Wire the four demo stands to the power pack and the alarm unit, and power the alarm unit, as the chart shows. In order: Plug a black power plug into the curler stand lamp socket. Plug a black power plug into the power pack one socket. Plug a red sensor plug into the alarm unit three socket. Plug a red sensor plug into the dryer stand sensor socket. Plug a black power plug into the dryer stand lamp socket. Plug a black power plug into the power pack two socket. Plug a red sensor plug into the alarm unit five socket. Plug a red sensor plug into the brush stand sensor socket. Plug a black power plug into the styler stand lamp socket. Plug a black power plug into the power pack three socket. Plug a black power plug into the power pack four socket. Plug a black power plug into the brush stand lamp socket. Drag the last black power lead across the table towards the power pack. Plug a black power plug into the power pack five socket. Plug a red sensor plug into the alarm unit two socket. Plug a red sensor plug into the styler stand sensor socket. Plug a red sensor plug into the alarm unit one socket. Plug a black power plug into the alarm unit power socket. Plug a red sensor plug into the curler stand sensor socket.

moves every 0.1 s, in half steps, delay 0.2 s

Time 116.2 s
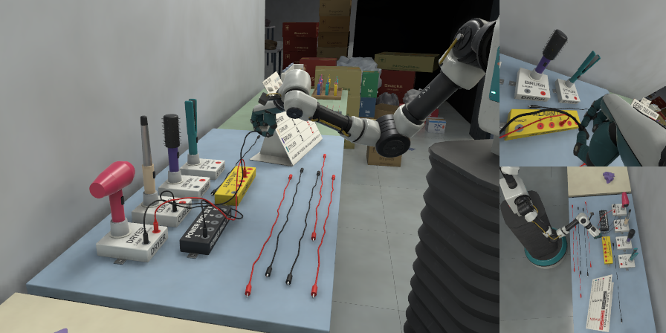C520 R509585566487598516441480578002t517534607i518557608m506546562r490543556l478542551e600581539

R454478407483516530500t501508496
R453488405483518530500t501507496m500499501
R453498405483518530500
R456508405482516529500
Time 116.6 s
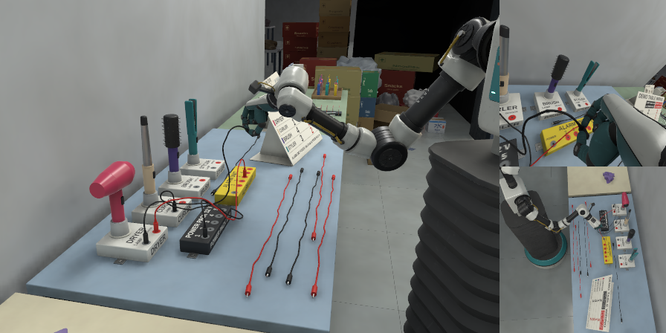C520 R499580549470595508454478586002t517534607i518557608m506546562r490543556l478542551e594583523

R457518407483514530500
R456528408483516530500
R458540411485516529500t501508496
R460548417485514526500t501507496
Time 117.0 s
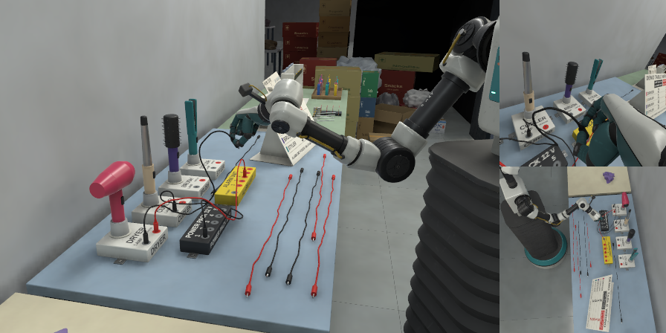C520 R487584526449586501471482594002t518534606i518557608m507545563r490543556l478542551e591584499

R465558424485514526500t501508496i502492496
R469562433485512526500t501507496i502493496
R475566444487512522500t501508496
R481568455489510521500t501509496i501491495
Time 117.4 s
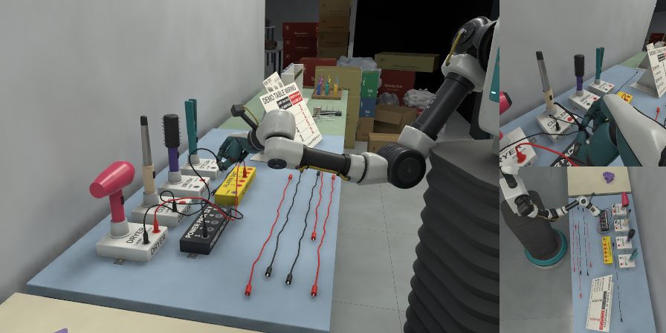C520 R479596511434575498484488598002t518534606i519557608m507545563r490543556l478542551e592583488

R484568462489510518500t500508496i500492495
R490570470490508517500i500493496
R491568479492508516500t500507496
R496570485491508514500t501508496
